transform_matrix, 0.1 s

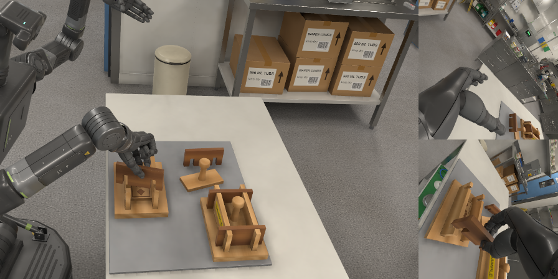R 546 -255 1039, 41 -3 -91, 8 100 0, 8, tips 15 35 124, 24 59 125, 6 59 125, -10 42 58, -22 41 52. L 410 413 1175, 61 -77 -19, -72 -64 28, 96, tips 15 12 123, 21 -106 124, 4 -106 125, -13 -107 122, -28 -104 102. Base. Camera 653 -1154 1808, 4 81 -58, 99 5 14
right matrix: -0.909 0.080 0.408 0.546 0.075 0.997 -0.029 -0.255 -0.409 0.005 -0.912 1.039; gripper: 0.008; thumb: 0.015 0.035 0.124; index: 0.024 0.059 0.125; middle: 0.006 0.059 0.125; ring: -0.010 0.042 0.058; little: -0.022 0.041 0.052
left matrix: 0.335 -0.720 0.608 0.410 0.036 -0.635 -0.772 0.413 0.942 0.280 -0.187 1.175; gripper: 0.096; thumb: 0.015 0.012 0.123; index: 0.021 -0.106 0.124; middle: 0.004 -0.106 0.125; ring: -0.013 -0.107 0.122; little: -0.028 -0.104 0.102
base: 0.000 0.000 0.000

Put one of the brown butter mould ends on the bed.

right matrix: -0.910 -0.085 0.406 0.549 -0.076 0.996 0.039 -0.241 -0.408 0.004 -0.913 1.040; gripper: 0.000; thumb: 0.016 0.042 0.122; index: 0.023 0.055 0.124; middle: 0.006 0.056 0.124; ring: -0.010 0.041 0.059; little: -0.021 0.041 0.053
left matrix: 0.334 -0.721 0.608 0.410 0.035 -0.635 -0.772 0.413 0.942 0.279 -0.187 1.175
